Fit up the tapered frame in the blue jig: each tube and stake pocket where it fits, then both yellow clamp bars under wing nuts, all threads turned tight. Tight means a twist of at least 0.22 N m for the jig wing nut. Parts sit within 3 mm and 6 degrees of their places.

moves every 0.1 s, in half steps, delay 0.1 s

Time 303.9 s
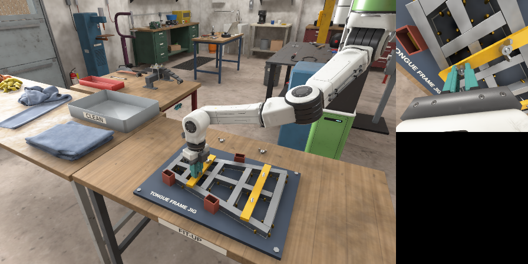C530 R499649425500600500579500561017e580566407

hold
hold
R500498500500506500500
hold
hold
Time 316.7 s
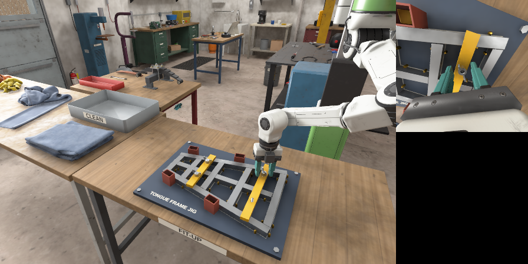C530 R565648424500600500600500497042e622551373

R500488500
R504484499
R510484501
R515488513500498500500
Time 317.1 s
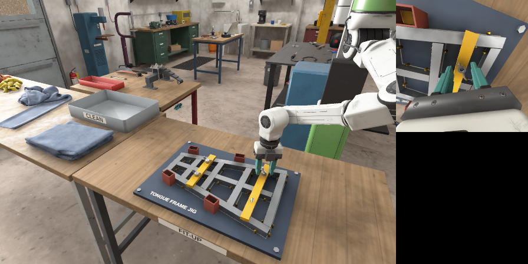C530 R566645424500600500600500497042e623549372

R517494534500496500500
R521498542500494500500
R530500532500494500500
R535500508500494500500
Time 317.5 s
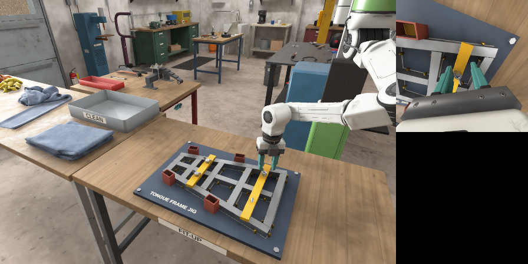C530 R570644430500600500600500500042e623551373

R537500486500492500500
R531500465500492500500
R519500449500492500500
R502500444501494498500
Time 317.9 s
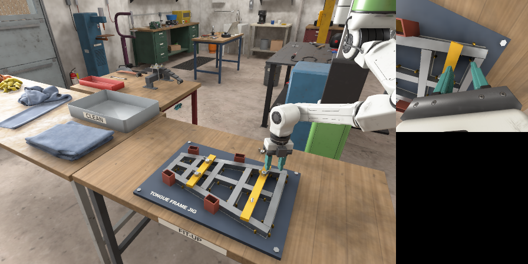C530 R576644427499600500600501505042e630551371

R486500448499492498500
R472500469500492500500
R463500491500492500500
R461500512499492502500
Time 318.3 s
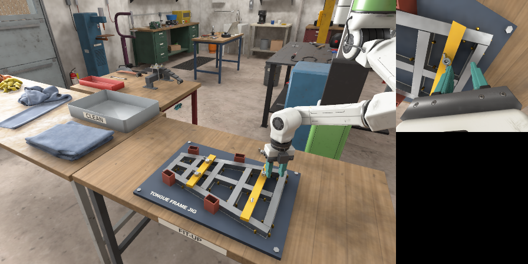C530 R573644419500600500599500510041e633548370

R465500534498492501500
R479500550499494502500
R493500560500494500500
R509500555500494500500
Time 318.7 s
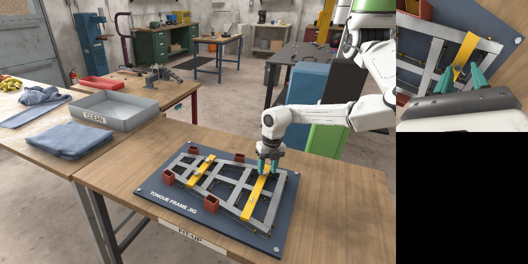C530 R567645425500600500599500515042e626551372

R524500538500494500500
R535500516502494501500
R542500493500492500500
R537500471500492500500
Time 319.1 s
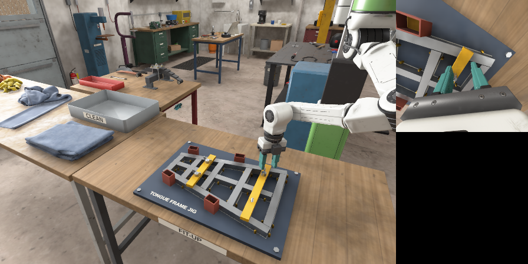C530 R572645431500600500598500520042e625555373

R526500453500494500500
R511500447501494498500
R495500446499492498500
R478500462498492499500
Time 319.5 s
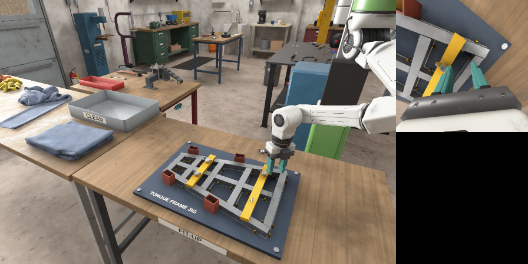C530 R576645423500600500597500524042e634552371

R465500484500492500500
R460500507500492500500
R459500528499492502500
R470498545499494502500
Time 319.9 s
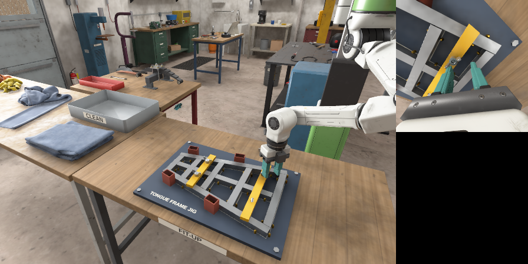C530 R570645421501600500595499530041e632552371

R483498558499494502500
R500500556500494500500
R519500543500492500500
R531500522502494501500
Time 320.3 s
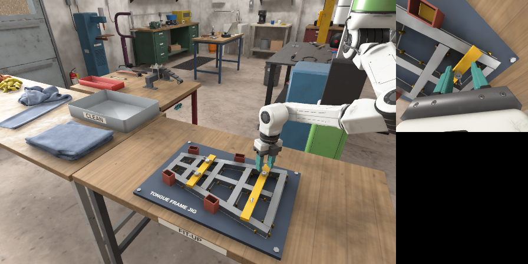C530 R567645431500600499594500534042e624556374

R539500501502494501500
R540500478500494500500
R535500460501492498500
R521500450501492498500
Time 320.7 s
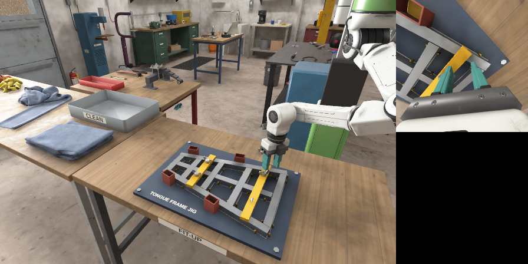C530 R574645431499600500592501538042e630557373

R503502447500492500500
R485500460500492500500
R469500477498492499500e489500501
R459500498498492499500e471514508
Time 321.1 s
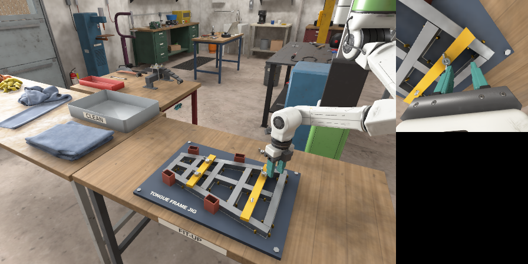C530 R575645421500600501590499544041e636554371

R456500521499494502500e459518513
R461498541499494502500e454522516
R474498555499494502500
R490500555500492500500
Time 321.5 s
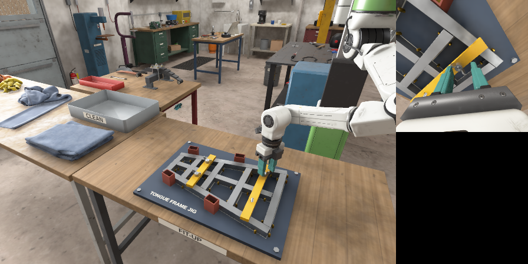C530 R567645426500600500588500548042e629557373

R510500545500492500500
R528500527500494500500
R541500508502494501500
R544500486502494501500
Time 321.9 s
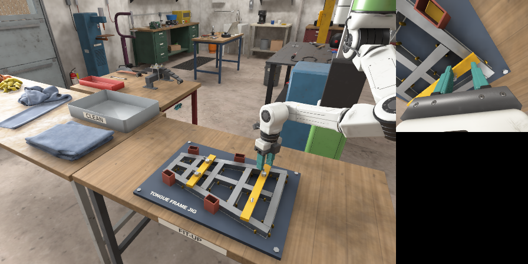C530 R569645433500600499585500552042e626561375

R541500466500492500500
R527500456499492498500
R513500450499492498500
R491500458500494500500
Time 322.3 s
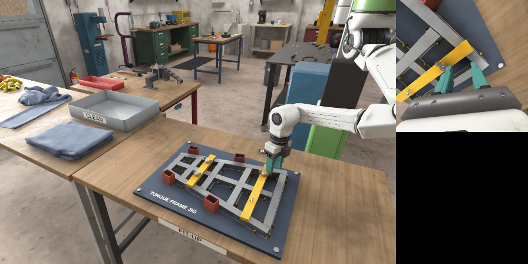C530 R576645427500600500582500557042e635560372

R473500471500492500500
R460500493500492500500
R452500513500492500500
R459502519
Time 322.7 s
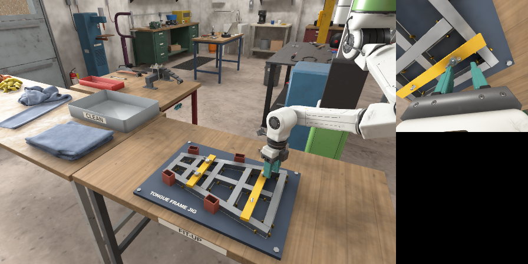C530 R571646422500600500579500561041e635558372

R469504512499498502500
R485510500
R494514498
R498514499
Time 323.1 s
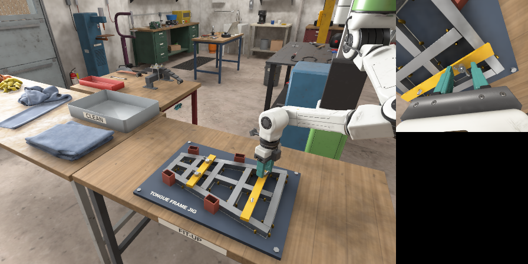C530 R566647424500600500578500562042e629560374

hold
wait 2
R502500501500500500460
R502500501500500500460
R500500500500500500460
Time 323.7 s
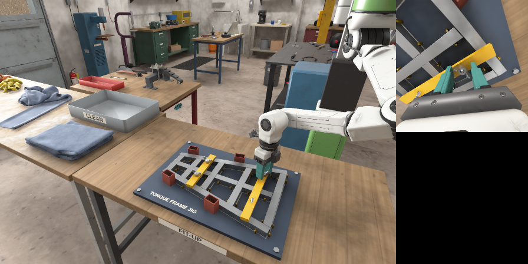C530 R565648424500600500578500562042e629562374

hold
R499498502500500500462
hold
hold
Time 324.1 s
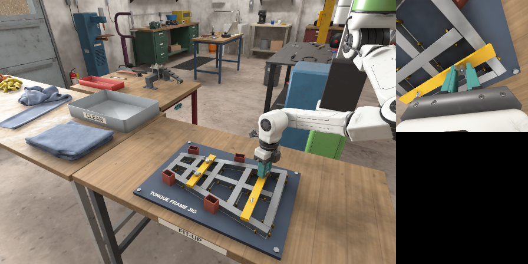C530 R565649424500600500578500562019e629562374

hold
R500500500500524500500
R500500500500564500500
R500500500500572500500
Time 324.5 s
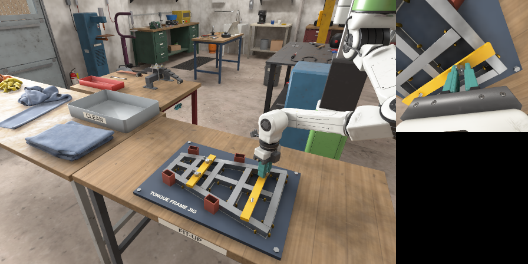C530 R566649424500600500584500553017e629561374

R500500500500544500500
hold
hold
hold
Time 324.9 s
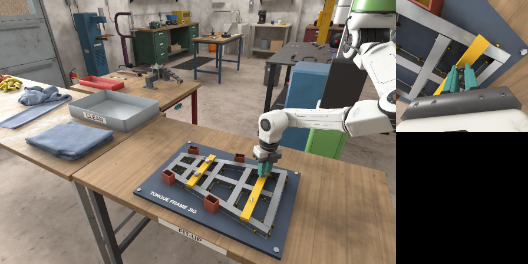C530 R566649424500600500595500530017e625555373

R500498500500504500525
hold
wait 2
R500500500
hold
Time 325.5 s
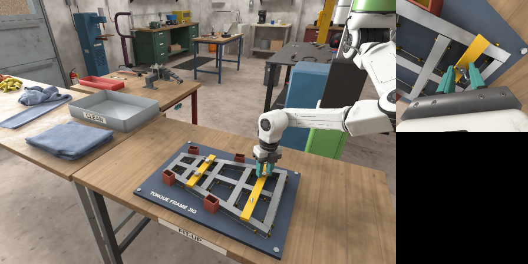C530 R565648424500600500596500529038e625555373

hold
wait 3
R500488500
R501474504500498500500
R506460523500490500500
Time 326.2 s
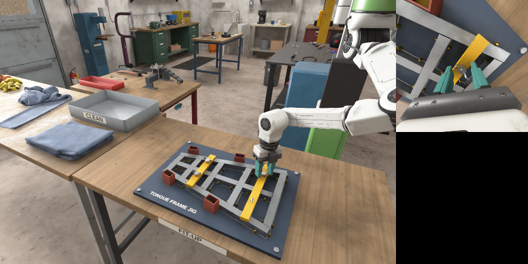C530 R566647424500600500596500529042e625555373

R512456543498482499500
R517468570500472500500
R520484587500466500500
R525494595500462500500
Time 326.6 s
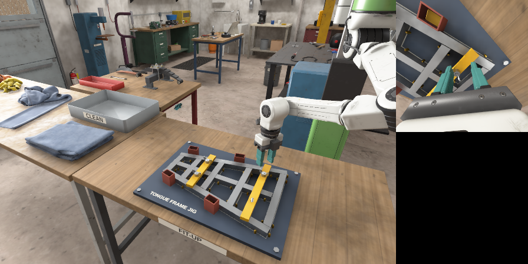C530 R568640432500600500592500540042e624554373

R526498595500462500500
R526500595500462500500
R524500597500462500500
R524500597500462500500e463576554
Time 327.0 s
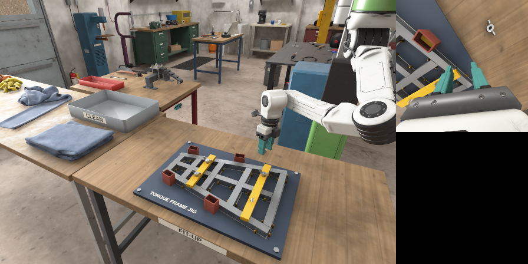C530 R573639452500600500578500563042e617567380

R525502595500462500500
R526506591500464500500
R522512581500466500500
R517518563500474500500
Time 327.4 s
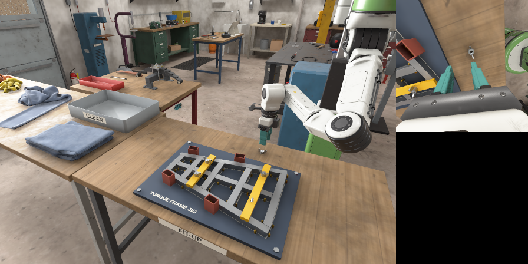C530 R578640473500600500556500583042e609582392

R512522545500482500500
R505518524500490500500
R502512509
hold
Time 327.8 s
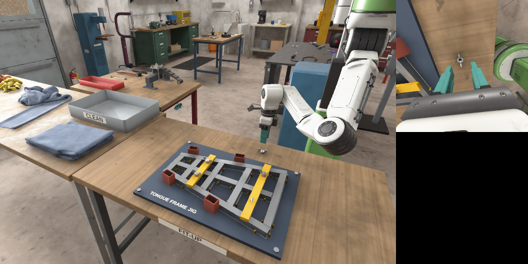C530 R580644481500600500546500589042e607590400

hold
hold
R499508496
R498518493
R498534493
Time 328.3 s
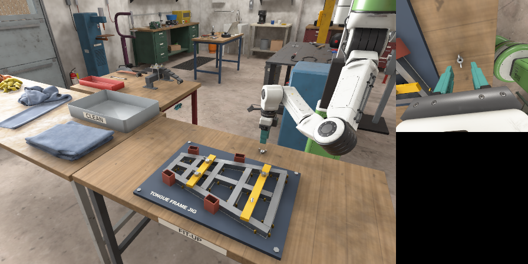C530 R580645481500600500546500589042e607590400

R498548493
R499556496
R499552498
R500542500
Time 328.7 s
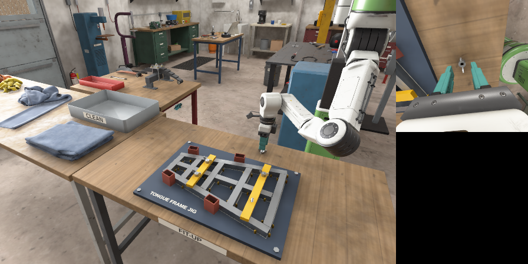C530 R580654480500600500546500589042e609591400

R499532502
R501520502
R500508500
hold
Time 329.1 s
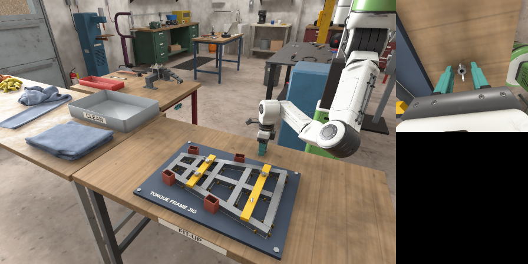C530 R580661480500600500546500589042e610593401

hold
hold
R500498500500502500460
R500500500500502500460
R500500500500500500460
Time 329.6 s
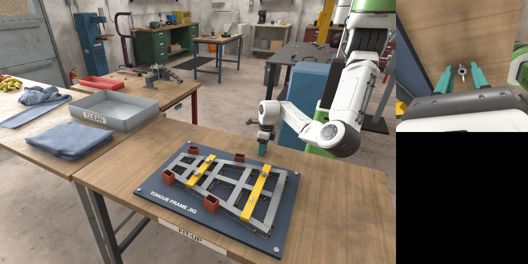C530 R580661480500600500547500588042e610593401

R500500500500500500460
hold
hold
hold
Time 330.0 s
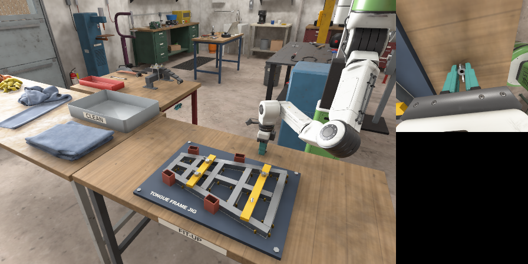C530 R580662480500600500547500588018e610593401

hold
R500492500
R500480500e504502499
R500456500e500494494
R499430496
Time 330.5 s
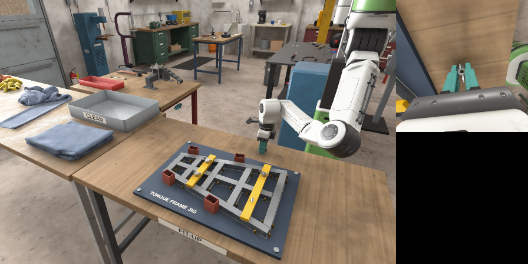C530 R580659480500600500547500588018e610593401

R492414477
R482412453
R473428428
R468454409
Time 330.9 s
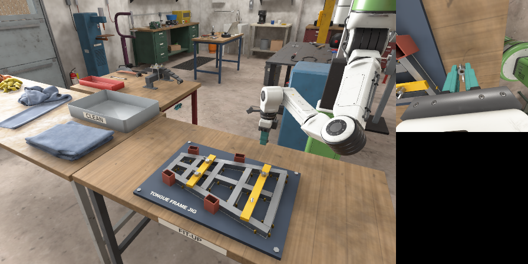C530 R577642473500600500547500588018e609587396

R463478400e550452442
R460492395
R460500393500498500500
R460500393
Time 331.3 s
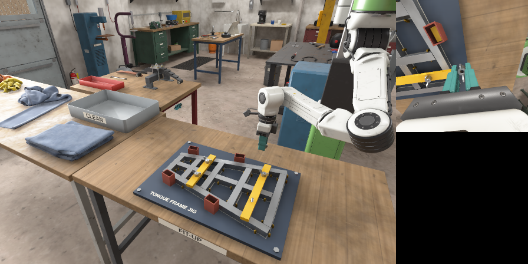C530 R571638455500600500547500588018e618576384

R460500393
R460498393
R460498393
R460498393
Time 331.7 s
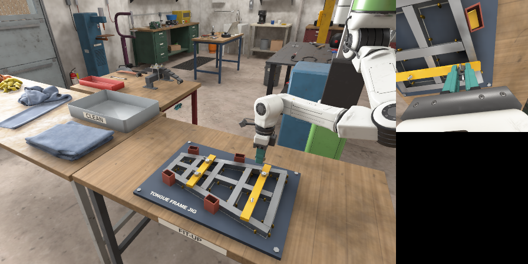C530 R561638430500600500546500589018e626567377

R460500393
R460500393e511480491
R461504397
R464508402
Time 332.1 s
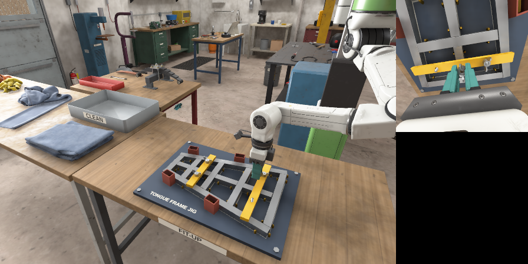C530 R553638408500600500546500589018e630561374

R470514418
R478520439
R487520465
R494514484
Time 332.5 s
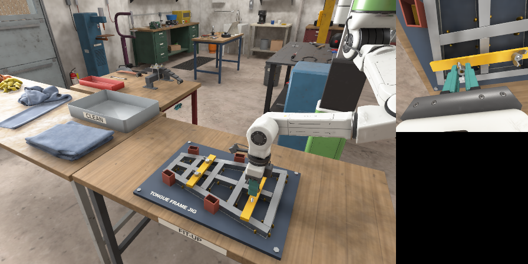C530 R548641392500600500546500589018e629560374

hold
R499502502
hold
hold
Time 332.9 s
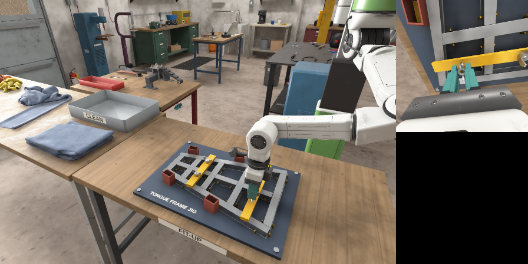C530 R547643391500600500546500589018e628560374

hold
R500506500
R500512500
R499514502
R499510502
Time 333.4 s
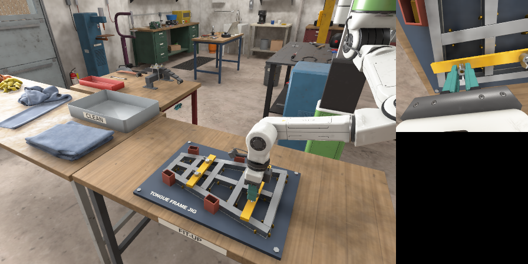C530 R547644391500600500546500589018e628561374

R500508500
R500508500
R500512500
R500510500
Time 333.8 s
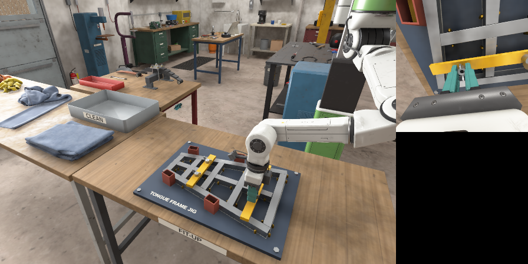C530 R547646391500600500546500589018e628562375

R500506500
hold
R499502502
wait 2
R499502502500538500500
R499502502500578500500
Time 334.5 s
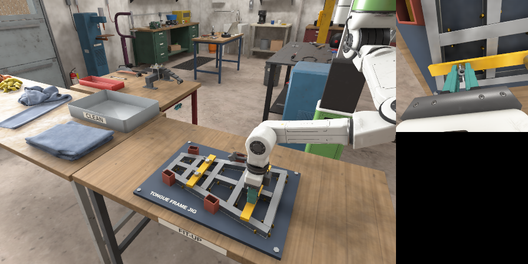C530 R547648391500600500546500589018e628563375

R499502502500598500500
R499502502500600500500e489474495
R499502502500600500500
R499502502500594500500
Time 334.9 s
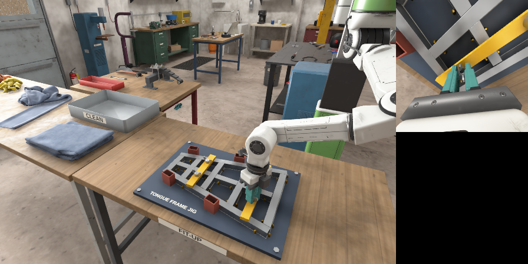C530 R547648391500600500588500547018e625557374

R498502501500560500500
R498502501500524500500
hold
hold
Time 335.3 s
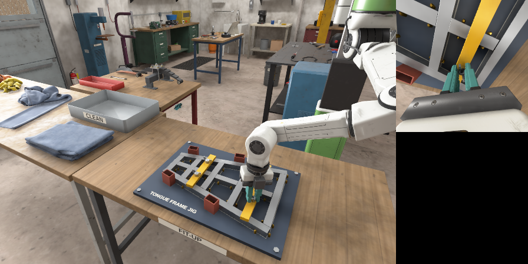C530 R547648391500600500600500505018e624553373

R498502499500502500524
hold
hold
hold
